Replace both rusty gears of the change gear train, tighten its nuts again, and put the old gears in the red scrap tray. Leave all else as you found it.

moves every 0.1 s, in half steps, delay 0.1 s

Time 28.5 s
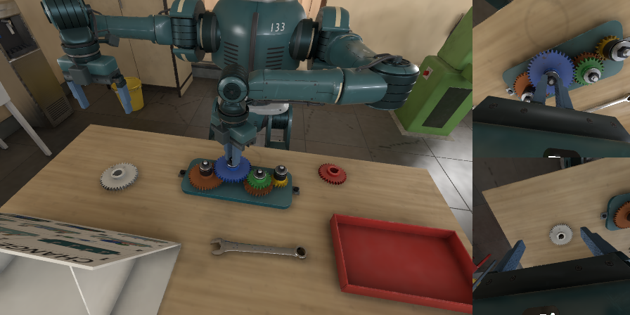C544 R417581379500600500599500485110e382549441 L499606360500600500568500427016e574548357

hold
L500500500500500500494
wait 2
L500500500500452500500
L500500500500406500500e502488501
L500500500500388500500
L500500500500388500500
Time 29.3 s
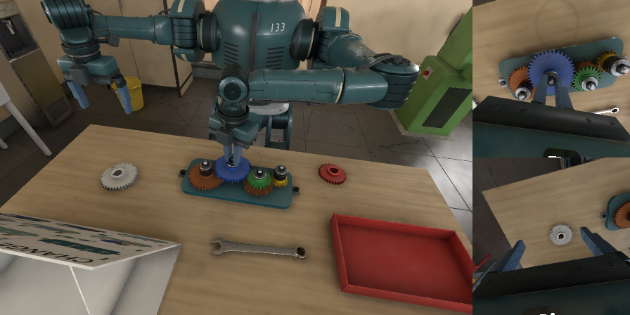C544 R417581379500600500599500485110e382549441 L499606360500600500593500462016e574547357

L500500500500384500500
L500500500500386500500
L500500500500386500500
L500500500500386500500
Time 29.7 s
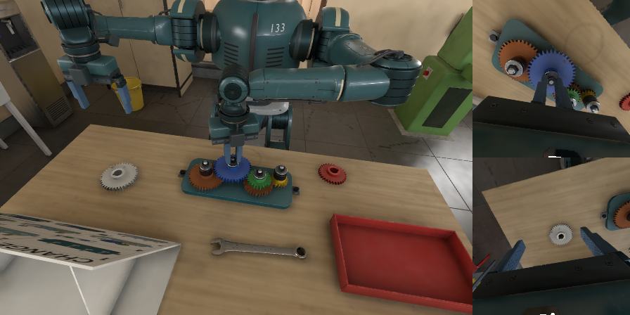C544 R417581379500600500599500485110e382549441 L499606360500600500594500533016e574546357

L500500500498384499500
L498500499498384499500
L498500499500386500500e494488501
L498500499500384500500
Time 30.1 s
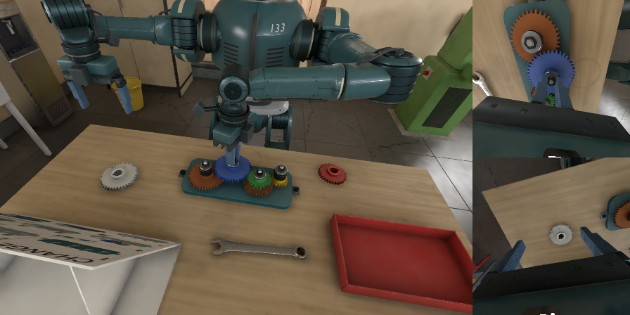C544 R417581379500600500599500485110e382549441 L499606360500600500529500596016e574544357

L498500499500386500500
L498500499500384500500
L498500499498386499500
L497500498498388499500e496486502
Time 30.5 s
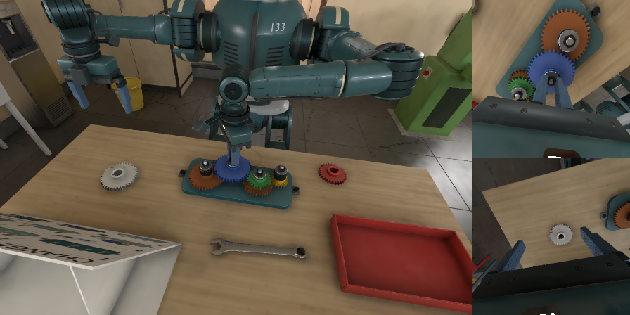C544 R417581379500600500599500485110e382548441 L499606360500600500457500590016e574543358

L498500496498384499500
L498500496498386499500
L500500497498386499500
L500500497498384499500e498482503
